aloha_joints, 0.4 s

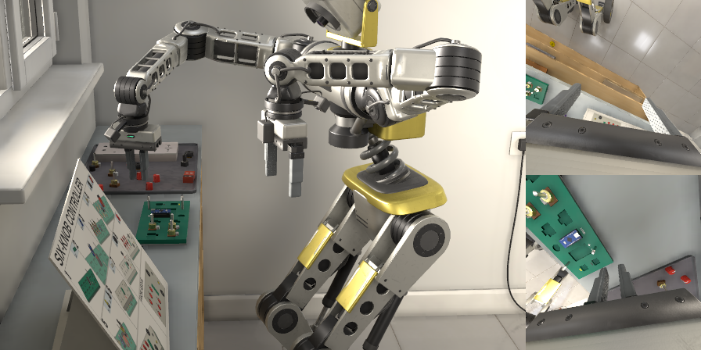R joints 100 30 -111 83 -80 82 -6, 495 -171 93, -6 -9 -99, 84 -54 0, 19. L joints -14 113 26 126 114 -86 43, 321 312 222, 0 0 -100, 0 100 0, 110. Torso joints 317. Base. Camera 830 1588 710, -33 -89 -33, -94 34 1
[-0.246, 1.964, 0.455, 2.195, 1.988, -1.494, 0.748, 1.00, 1.746, 0.522, -1.939, 1.457, -1.395, 1.425, -0.113, 0.17, 0.317, 0.000, 0.000, 0.000]

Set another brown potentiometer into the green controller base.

[-0.245, 1.965, 0.456, 2.195, 1.989, -1.495, 0.748, 1.00, 1.761, 0.734, -1.979, 1.487, -1.550, 1.400, -0.964, 0.17, 0.316, 0.000, 0.000, 0.000]
